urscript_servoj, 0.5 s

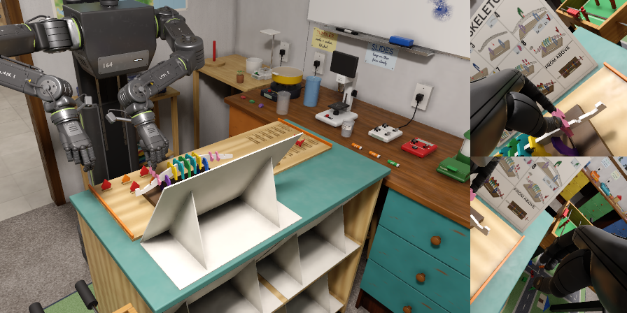R joints 108 71 -120 113 60 -50 55, 519 -313 177, 0 0 -100, 100 1 0, 19, tips 13 24 105, 20 55 105, 5 55 105, -9 34 55, -19 34 49. L joints 84 -12 -99 60 52 -72 81, 573 -152 141, -1 0 -100, -100 -1 1, 1, tips 13 -29 105, 13 -48 106, 6 -37 56, -8 -34 50, -18 -34 46. Torso joints 738. Base. Camera 1406 -574 721, -65 57 -51, 64 77 4
servoj([1.8905, 1.2373, -2.1017, 1.9802, 1.0458, -0.8787, 0.9606]) # right
rq_move(195) # right
set_thumb([0.013, 0.024, 0.105]) # right
set_index([0.020, 0.055, 0.105]) # right
set_middle([0.005, 0.055, 0.105]) # right
set_ring([-0.009, 0.034, 0.055]) # right
set_little([-0.019, 0.034, 0.049]) # right
servoj([1.4688, -0.2011, -1.7211, 1.0447, 0.9114, -1.2617, 1.4155]) # left
rq_move(253) # left
set_thumb([0.013, -0.029, 0.105]) # left
set_index([0.013, -0.048, 0.106]) # left
set_middle([0.006, -0.037, 0.056]) # left
set_ring([-0.008, -0.034, 0.050]) # left
set_little([-0.018, -0.034, 0.046]) # left
set_torso([0.738])
set_base([0.000, 0.000, 0.0000])

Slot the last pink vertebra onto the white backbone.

servoj([1.8897, 1.2369, -2.1019, 1.9795, 1.0464, -0.8775, 0.9607]) # right
rq_move(194) # right
set_little([-0.018, 0.034, 0.049]) # right
servoj([1.4071, -0.2465, -1.7097, 0.9712, 0.8464, -1.2374, 1.4087]) # left
rq_move(255) # left
set_thumb([0.013, -0.037, 0.103]) # left
set_index([0.014, -0.041, 0.104]) # left
set_middle([0.006, -0.036, 0.056]) # left
set_little([-0.018, -0.033, 0.046]) # left
set_base([0.000, 0.000, -0.0001])
